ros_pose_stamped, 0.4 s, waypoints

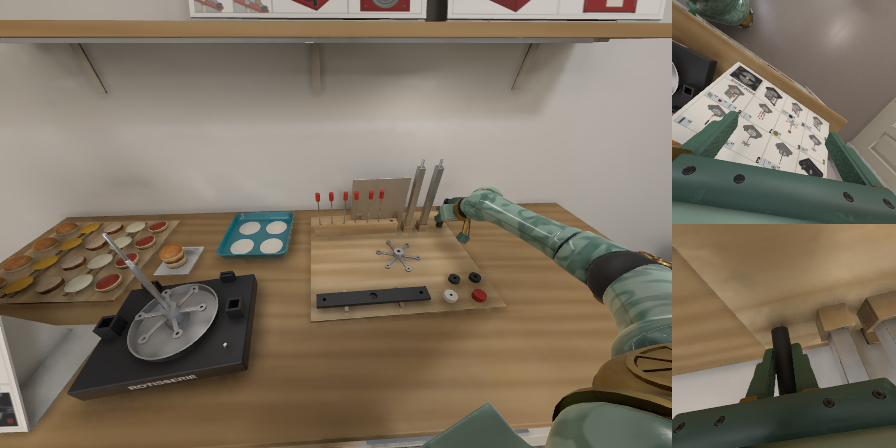R 565 -615 953, 64 -21 -74, 31 95 0, 21. L 450 601 1245, 0 0 -100, -1 100 0, 110. Base. Head -23 39. Camera 131 -33 1429, 72 -30 -63, -38 -92 0
right_pose: {position: {x: 0.5655, y: -0.6146, z: 0.9534}, orientation: {x: 0.145, y: 0.921, z: -0.057, w: 0.358}}
right_gripper: {position: 0.0208}
left_pose: {position: {x: 0.4497, y: 0.6006, z: 1.2451}, orientation: {x: 0.004, y: -1.000, z: -0.002, w: 0.001}}
left_gripper: {position: 0.1100}
base: {forward: 0.0000, left: 0.0000, turn_left: 0.000}
head: {pan: -0.394, tilt: 0.677}

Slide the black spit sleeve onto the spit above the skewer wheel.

right_pose: {position: {x: 0.5643, y: -0.6144, z: 0.9998}, orientation: {x: 0.145, y: 0.921, z: -0.057, w: 0.358}}
right_gripper: {position: 0.0000}
left_pose: {position: {x: 0.4494, y: 0.6010, z: 1.2451}, orientation: {x: 0.004, y: -1.000, z: -0.002, w: 0.001}}
base: {forward: 0.0001, left: 0.0001, turn_left: 0.000}
